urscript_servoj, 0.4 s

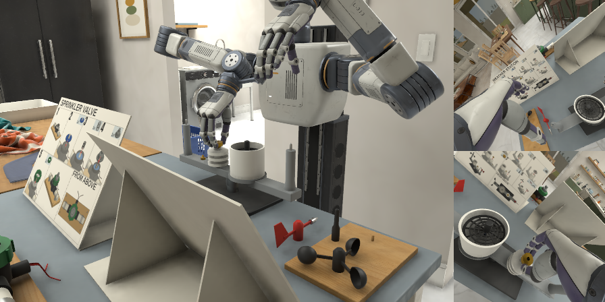R joints 109 12 -102 111 -113 79 -81, 482 59 143, 0 1 -100, 100 8 0, 22, tips 15 28 124, 23 64 125, 6 65 125, -10 40 62, -21 39 55. L joints 84 52 -35 110 71 -115 41, 502 292 347, 0 0 -100, -100 0 0, 96, tips 15 12 123, 21 -106 124, 4 -106 125, -13 -107 122, -28 -104 102. Torso joints 604. Camera 1124 820 417, -63 -72 -29, -74 67 -3
servoj([1.8972, 0.2158, -1.7802, 1.9446, -1.9729, 1.3824, -1.4089]) # right
rq_move(197) # right
set_thumb([0.015, 0.028, 0.124]) # right
set_index([0.023, 0.064, 0.125]) # right
set_middle([0.006, 0.065, 0.125]) # right
set_ring([-0.010, 0.040, 0.062]) # right
set_little([-0.021, 0.039, 0.055]) # right
servoj([1.4665, 0.9020, -0.6023, 1.9168, 1.2373, -2.0110, 0.7192]) # left
rq_move(0) # left
set_thumb([0.015, 0.012, 0.123]) # left
set_index([0.021, -0.106, 0.124]) # left
set_middle([0.004, -0.106, 0.125]) # left
set_ring([-0.013, -0.107, 0.122]) # left
set_little([-0.028, -0.104, 0.102]) # left
set_torso([0.604])

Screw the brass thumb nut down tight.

servoj([1.8886, -0.0067, -1.7708, 1.7140, -1.7558, 1.7802, -0.8333]) # right
rq_move(237) # right
set_thumb([0.015, 0.030, 0.124]) # right
set_index([0.023, 0.063, 0.125]) # right
set_middle([0.006, 0.064, 0.125]) # right
set_ring([-0.009, 0.040, 0.061]) # right
set_little([-0.021, 0.040, 0.055]) # right
servoj([1.4677, 0.9009, -0.6022, 1.9183, 1.2378, -2.0122, 0.7215]) # left
